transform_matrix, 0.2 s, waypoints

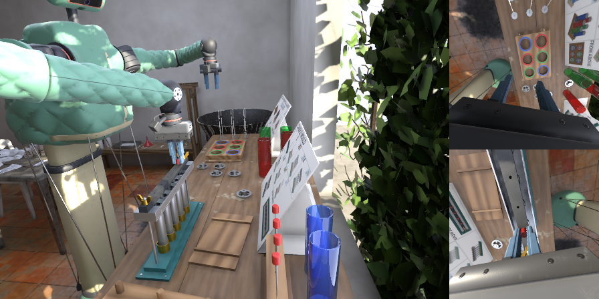R 559 -240 214, 2 0 -100, -99 -12 -2, 13. L 464 434 369, 0 0 -100, 96 -27 0, 50. Camera 946 -962 510, -28 90 -32, 96 27 -7
right matrix: 0.122 -0.992 0.015 0.559 -0.992 -0.122 0.002 -0.240 0.000 -0.015 -1.000 0.214; gripper: 0.013
left matrix: 0.272 0.962 0.000 0.464 0.962 -0.272 -0.001 0.434 0.000 0.000 -1.000 0.369; gripper: 0.050

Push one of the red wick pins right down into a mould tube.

right matrix: 0.111 -0.994 0.010 0.560 -0.994 -0.111 -0.004 -0.240 0.005 -0.010 -1.000 0.211; gripper: 0.033
left matrix: 0.281 0.960 0.001 0.464 0.960 -0.281 -0.005 0.433 -0.005 0.002 -1.000 0.369
